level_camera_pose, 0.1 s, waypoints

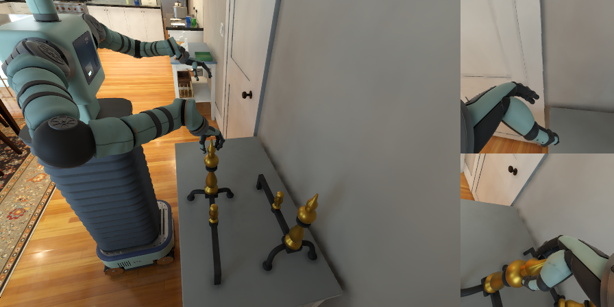R -41 474 588, -1 100 -1, 81 2 58, 38, tips 13 14 104, 18 65 105, 3 65 105. L -112 394 1071, 45 76 -46, -72 0 -69, 69, tips 13 1 104, 18 -81 106, 3 -80 106. Base. Camera 1552, 4 64 77, 100 -6 0
R490619397499600499581502558038t500500500i500500500m500500500 L472598518545576454428500431069t500500500i500500500m500500500 B500500500

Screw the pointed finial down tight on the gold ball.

R490618397499600499548501588039t499499500i500501500 L472598518545576453428500431070i500499500
